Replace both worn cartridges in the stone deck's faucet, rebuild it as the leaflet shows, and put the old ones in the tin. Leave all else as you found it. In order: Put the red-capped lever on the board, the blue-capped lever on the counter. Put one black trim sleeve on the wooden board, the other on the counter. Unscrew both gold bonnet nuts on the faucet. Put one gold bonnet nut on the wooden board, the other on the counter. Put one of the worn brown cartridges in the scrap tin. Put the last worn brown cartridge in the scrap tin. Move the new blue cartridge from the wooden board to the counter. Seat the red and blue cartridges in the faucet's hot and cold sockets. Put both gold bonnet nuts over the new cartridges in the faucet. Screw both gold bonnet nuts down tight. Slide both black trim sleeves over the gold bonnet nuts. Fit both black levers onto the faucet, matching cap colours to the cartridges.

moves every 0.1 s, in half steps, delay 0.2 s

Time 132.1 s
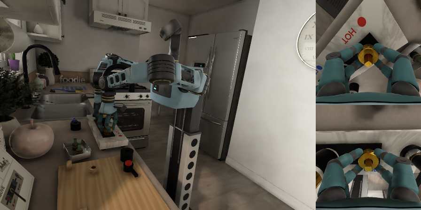C514 R421584490501600500469500595020t519482630i519519630m481520630r481481630e419506563 L445584449500600500458500409020t519517629i519481630m481480630r481519631e504508404

R504498500500620500500 L504498502500628500500
R504498500500620500500 L504498500500628500500e501504498
R505496498500620500500 L504498500500628500500
R505496498500620500500 L504498500500628500500
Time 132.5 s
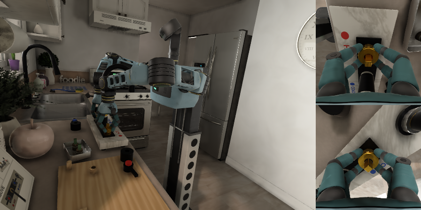C514 R421584490500600500532500595020t519482630i519519630m481520630r481481630e419505563 L445584449500600500410500456019t519517630i519482630m481480630r481519631e504509404

R505498498500620500500e502490492 L504498500500628500500
R504498497500620500500 L504498500502628501500
R504496497500620500500 L504498500502628501500
R504496497500620500500 L504498500500628500500
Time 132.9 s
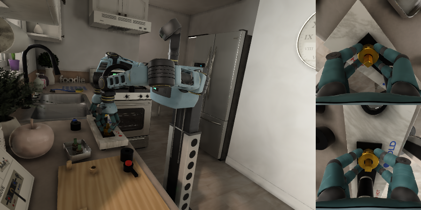C514 R421584491500600500592500540020t519482629i519519630m481520630r481481630e420503562 L445584449500600500409500542019t519517630i519482630m481480630r481519631e504511403

R504496497499620502500 L504498500499628502500
R504496497499618502500e503488490 L504498500499626502500e498502499
R504496497500604500500 L504498500502608501500
R503496499500584500500 L504498500500586500500
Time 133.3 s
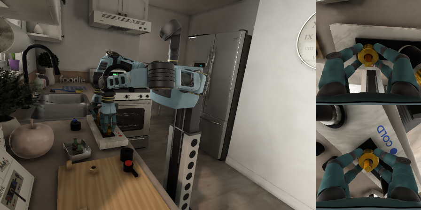C514 R422584491500600500595500469020t519482630i519518630m481519630r481481630e420502562 L444585449500600500465500594020t519517629i519481630m481480630r481519631e504513403

R503498499500554500500i501477489m501476488 L504498500500554500500
Li500527487r500471486
Li500524488m500526488r500472487
hold
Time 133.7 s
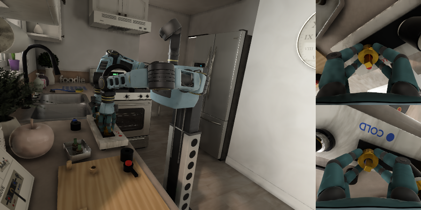C514 R422584490500600500573500431021t519481630i519518630m481518630r481482630e420501561 L444585449500600500511500599016t520515629i519483630m481480630r481521631e504513403

hold
R503496499t500508497i500488495m500487495r500513495 L507496499t499492496i500520490m500522490r500475489
Rt500499500i500499500m500500501r500501500 Lt499505501i500504498m500506498r500492497
Rt500498500i500502500m500502500r500498500 L507494499t499520502i500484501m500486501r500513500
R504494500t500497500i500503500m500504500r500496500 Lt499525502i500477501m500478501r500520500
Rt500490501i500511500m500511500r500488500 L504494500t498522500i500476500m500476500r500521500
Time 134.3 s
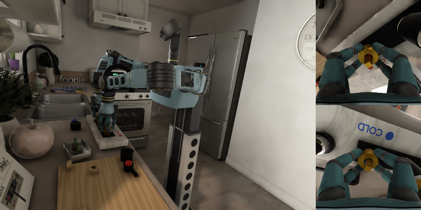C514 R421584490500600500572500430024t519479630i519520630m481520631r481481630e420501561 L444584449500600500512500599019t521517629i519481630m481480630r481522631e504513403

R503492499t500478501i500523500m500521500r500477500 L503492499t498510500i500486500m500487500r500512500
R502486501500498500500t500483500i500520500m500517500r500477499 L503480499500492500500i500495500m500496500r500504500
R500476500500494500500t500491500i500511500m500511500r500488500 L504464497500480500500
R500464500500484500500r500497500 L509444487500456500500i500501500
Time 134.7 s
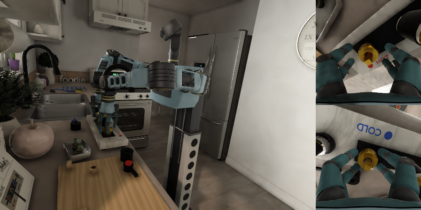C514 R422584490500600500571500429046t519468631i519530631m481530631r481470631e420500562 L445584449500600500513500599066t519541631i519459631m481459631r481541631e504512403

R495452497502474501500 L517432473500434500500
R481444492502458501500r500502500 L530444452500416500500
R465444488502446501500 L539468435500404500500
R450460483500436500500 L547490428500400500500e564488464
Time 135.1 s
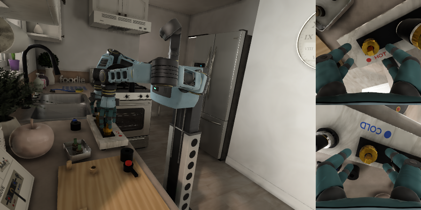C514 R421577490500600500578500437066t519459631i519541631m481541631r481458631e421498563 L446574446500600500484500599066t518542631i519459631m481459631r481541631e509507400

R437480478500430500500 L550502427500398500500e565490467
R432502478500428500500 L553506433501398498500
R432514478500426500500 L554506436501398498500
R434526479499426502500 L558506438501398498500
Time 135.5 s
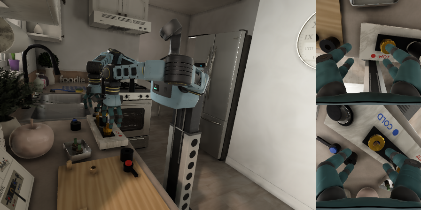C514 R413571487500600500594500467066t519459631i519541631m481541631r481459631e421499562 L453572435499600500436499577066t518541631i519459631m481459631r481541631e518506395

R434534479499428502500 L560508439499398497500
R440544482498432504500 L564512439499398497500
R445550484501436503500 L564520439499398497500e574508485
R458554489501448503500e495530466 L559538443498404499500
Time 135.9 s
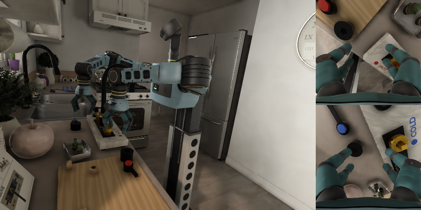C514 R399575483501600500599499516066t519459631i519541631m481541631r481459631e419505555 L464573422499600501401499517066t518541631i519459631m481459631r481541631e535507389

R472552492499460502500e497524471 L550554452498414499500
R486544497498476504500e498518483 L536558469499440497500
R494536499 L521552486501464498500
R497522501499496502500 L509532496
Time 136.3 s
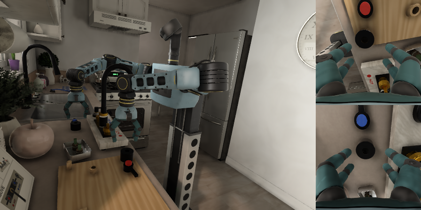C514 R392583481501600501590499543066t519459631i519541631m481541631r481459631e418509550 L473579413499600500406499466066t518541631i519459631m481459631r481541631e544509387

hold
hold
hold
hold
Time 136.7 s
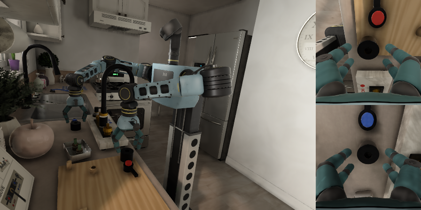C514 R391588480500600500588500548066t519459631i519541631m481541631r481459631e418511549 L475586411500600501412500452066t518541631i519459631m481459631r481541631e546511387

hold
L501498503
R501498503
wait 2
R501514503t500505500i500495500m500495500r500506500 L501514503t500495500i500505500m500505500r500495500
R500528504 L501530503
R500538504t500505500i500495500m500495500 L501538503t500495500i500505500r500495500
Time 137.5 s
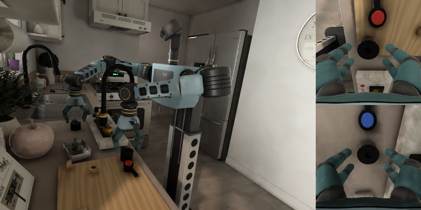C514 R391589481500600500588500548064t519460631i519540631m481540631r481460631e418511549 L475586411500600500412500452064t518540631i519460631m481460631r481540631e545512387

R501536503t500505500i500495500m500495500r500505500 L501536503t500495500i500505500m500505500r500495500
R502530501t500505500i500495500m500495500r500505500 L502528501t500495500i500505500m500505500r500495500
R504520502t500505500i500495500m500495500r500505500 L504520502499500502500t500495500i500505500m500505500r500495500
Rt500505500i500495500m500495500r500505500 L504510502t500495500i500505500m500505500r500495500
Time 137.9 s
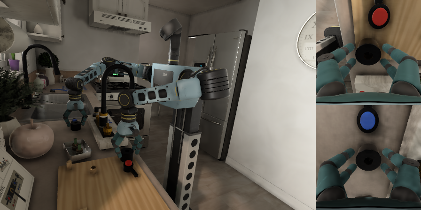C514 R391595481500600500588500548053t519466631i519535631m481535631r481466631e417514548 L475592411500600501412501452053t518534631i519465631m481465631r481535631e544513387

R501504503t500505500i500495500m500495500r500505500 Lt500495500i500505500m500505500r500495500
R501500503t500505500i500495500m500495500r500504500 Lt500495500i500505500m500505500r500495500
Rt500505500i500495500m500495500r500505500 Lt500498500i500505500m500506500r500495500
Rt499500500i500495500m500501500r500499500 Lt500501500i500499500m500501500r500495500
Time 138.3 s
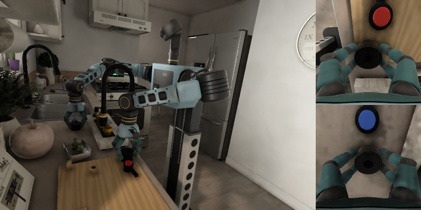C514 R391597481500600500588500548040t519472631i519529631m481529631r481471631e417515548 L475594411500600500412500452041t518528631i519471631m481471631r481529631e544514386

Rt500503499i500496499m500495499r500504499 Lt500499500i500501500m500501500r500499500
Rt500510498i500487497m500485497r500514497 Lt500492498i500510498m500511497r500491498
Rt500513496i500483495m500481495r500519495 Lt500487497i500519495m500519494r500483495
R502494501 Lt500487496i500520494m500521493r500481494
R502488501i500483495m500482495 Lm500520494
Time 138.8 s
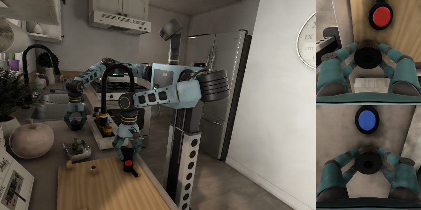C514 R391597481500600500588500548036t519474631i519526631m481527631r481473631e417515548 L475594411500600500412500452038t518527631i519473631m481473631r481526631e544514386

R502478501m500481494 L501492503t500487496i500519494
R504470502i500482494r500517495 L501484503t500487497i500520494m500520494r500482494
R507454504t500511497m500480494r500518495 L496470507r500481494
R512440507t500512496i500480493m500479493r500519494 L490456515i500521494m500521494
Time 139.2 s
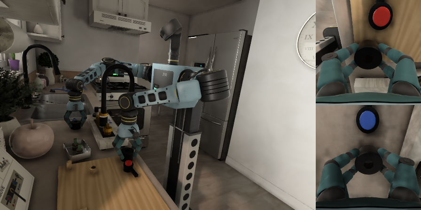C514 R391595481500600500588500548034t519475630i519526631m481527631r481474631e417514548 L475594411500600500412500452036t519526630i519474631m481474631r481525631e544514386

R522426509t499514496i500478493m500477492r500522493 L474444536t500486496i500521493m500521493
R535420514t499515496i500477492m500475492r500523492 L456440558t499485495i500523492m500524492r500478492
R553422519 L441440577i500524492r500477492
R567432524 L433444589t499485496
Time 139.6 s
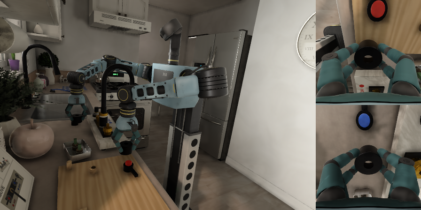C514 R393584482500600500588500548034t519476630i519525631m481527631r481474631e418510551 L472586415500600500412500452036t519526630i519474631m481474631r481525631e542512387

R580444529 L429448591e400468535
R586454530 L428450593e400468544
R591464530e511474535 L428450593
R589476529e510478528 L431454592
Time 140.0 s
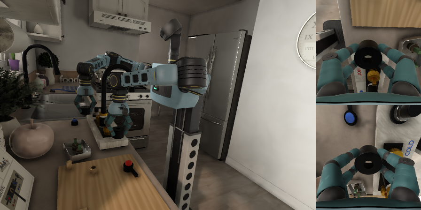C514 R405573485499600500588501548034t519476630i519525631m481526631r481474631e419503559 L460577430500600500412500452035t519526630i519474631m481474631r481524631e527507391

R576498524 L437472584
R554520517 L447496571
R531534510 L465522545
R516534504 L483534520
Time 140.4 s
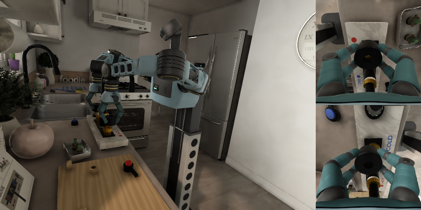C514 R420570490499600500588501548034t519476630i519525631m481526631r481474631e421500565 L447570447501600500412500452035t519526630i519474631m481474631r481524631e508502403

R507522499 L498528504
L504514497
R504500500
hold
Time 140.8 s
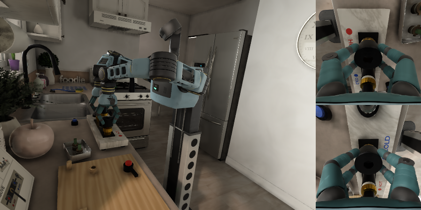C514 R421575491500600500588500548034t519476630i519525631m481526631r481474631e420501565 L444575449500600500412500452035t519526630i519474631m481474631r481524631e505504405

hold
hold
hold
R503498499
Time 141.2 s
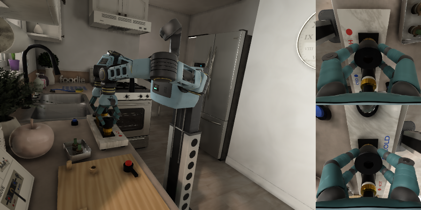C514 R421575491500600500588500548034t519476630i519525631m481526631r481474631e420501565 L444575449500600500412500452035t519526630i519474631m481474631r481524631e505505404

R503498499 L504500497
hold
R503498499
hold
hold
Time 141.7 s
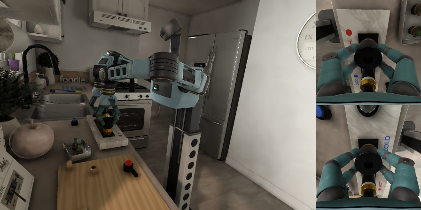C514 R421575490500600500588500548034t519476630i519525631m481526631r481474631e420501565 L444575449500600500412500452035t519526630i519474631m481474631r481524631e505505404

R502500501 L504500500
R502502501 L503502499
R502506501 L503506499
R502510501 L503510499
R504516502 L502516501i501524492m501524492r501477492
R504522500 L504522502
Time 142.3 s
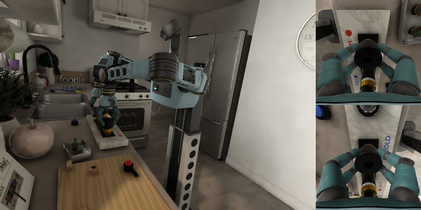C514 R421576491500600500588500548034t519476630i519525631m481526631r481474631e420502564 L445576449500600500412500452035t519526630i519474631m481474631r481524631e505505404

R504526500 L504526502
R502528501 L504526502i501524492m501524492r501477492
R502528501 L503526499i501524491m501524492r501477492
R502526501 L503526499i501524491m501524492r501477492
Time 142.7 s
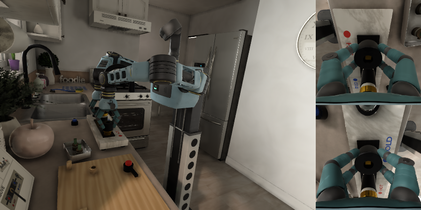C514 R421581491500600500588500548034t519476630i519525631m481526631r481474631e419504564 L445581449500600500412500452035t519526630i519474631m481474631r481524631e504507404

R503520499 L503522499i501524491m501524492r501477492
R502514501 L502514501i501524492m501524492r501477492
Li501524492m501524492r501477492
Li501524492m501524492r501477492
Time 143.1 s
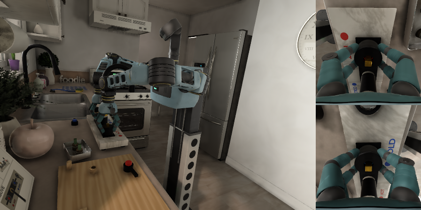C514 R421585490500600500588500548034t519476630i519525631m481526631r481474630e419505563 L444585449500600500412500452035t519526630i519474631m481474631r481524631e504509404

Li501524492m501524492r501477492
Li501524492m501524492r501477492
Li501524492m501524492r501477492
Rt500511497i500483494m500481494r500518494 Lt499489497i501518494m501518494r501483494
Rt500504500i500494499m500494499r500506499 Lt500496500i500506499m500506499r500494499
R503500499t500499500i500501500m500501500r500499500 Lt500501500i500499500m500499500r500501500
Rt500497500i500503500m500503500r500497500 Lt500503500i500497500m500497500r500503500
Rt500495500i500505500m500505500r500496500 L502500501t500505500i500495500m500495500r500505500
R502498501t499493500i500506500m500506500r500494500 L503498499t500505500i500495500m500494500r500507500
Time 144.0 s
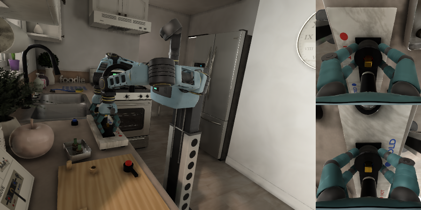C514 R421585490500600500588500548038t519473631i519527631m481529631r481472631e419505563 L444585449500600500412500452040t519528631i519472631m481472631r481527631e503509404

R504492502i500506500 L503492499i500495500
R504480502i500503500m500502500r500497500 L504476500i500498500m500498500r500503500
R502468501t500499500r500499500 L506462497
R495450502 L518450478
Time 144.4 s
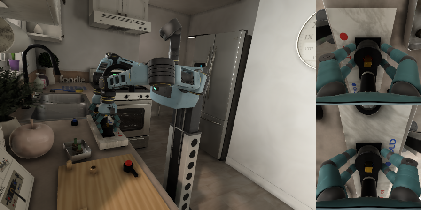C514 R421584491500600500588500548050t519467631i519533631m481533631r481467631e419505563 L444584449500600500412500452049t519533631i519467631m481467631r481532631e504509404

R485438503 L534450452500498500500
R459440505 L551468425
R433450507e505488512 L564492405
R410472511e502496505 L569512394
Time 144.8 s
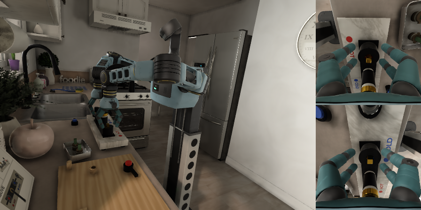C514 R418574491500600500588500548050t519467631i519533631m481534631r481467631e420502566 L449576442499600500413499451050t519533631i519467631m481467631r481533631e511505399

R401492516 L571520391499498497500
R399512517 L572522393
R400526517 L572522393499496497500e597516470
R406540516 L574524394e598516477
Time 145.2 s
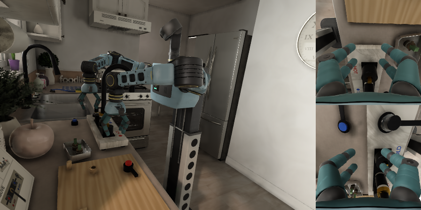C514 R404571493501600500588499548050t519467631i519533631m481534631r481467631e420502567 L459578425499600500413499451050t519533631i519467631m481467631r481533631e524507392

R416552514 L574524394
R434562510 L569524399498498499500
R453568507 L562524408
R474560507 L549528429
